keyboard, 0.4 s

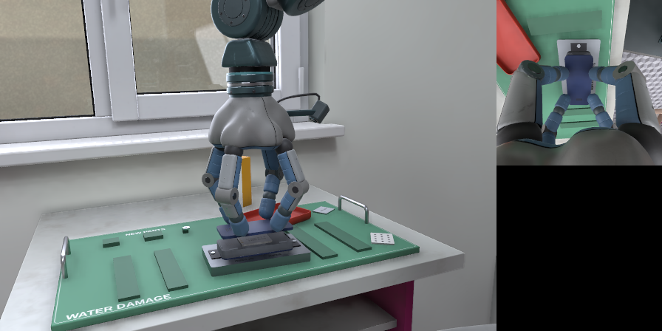R 2 175 522, 0 100 0, -49 -1 -87, 50, tips 0 -35 157, 34 0 157, 0 34 158, -35 0 157. Camera 246, -1 20 98, 100 3 0

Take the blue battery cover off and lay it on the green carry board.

> a14 f1 w11 x15
